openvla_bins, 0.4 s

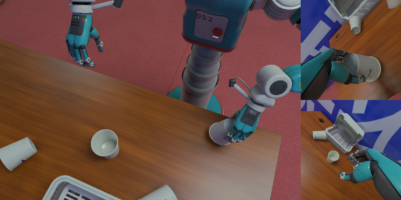R -118 -94 518, 24 51 83, -40 83 -40, 32, tips 10 9 83, 14 51 83, 3 51 83, -8 51 81, -19 54 72. L 212 72 639, -15 36 92, 38 -84 39, 49, tips 10 -2 82, 14 -61 83, 3 -61 83, -8 -57 80, -19 -58 72. Camera 1459, -5 -44 -90

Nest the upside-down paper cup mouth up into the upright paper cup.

151 146 140 103 175 113 7 130 144 122 128 119 125 128 124 127 128 128 128 128 124 128 119 120 106 149 81 150 193 128 128 128 128 128 128 128 128 128 127 128 128 128 128 128
